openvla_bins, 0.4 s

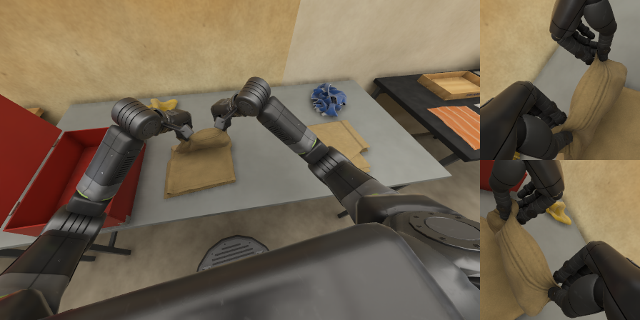R -64 -123 593, -4 44 90, -74 -61 27, 0, tips 18 40 123, 23 55 127, 3 48 126, -13 47 121, -28 49 109. L -187 -87 569, -4 45 89, -29 85 -44, 2, tips 16 -34 124, 22 -53 126, 4 -49 126, -13 -48 122, -27 -49 109. Base. Head -14 54. Camera 596, 1 -56 -83

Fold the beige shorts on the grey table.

128 129 127 129 128 128 0 128 128 128 128 128 128 128 128 128 128 128 128 128 128 128 128 129 127 129 128 128 0 128 128 128 128 128 128 128 128 128 128 128 128 128 128 128 75 128 128 128 128
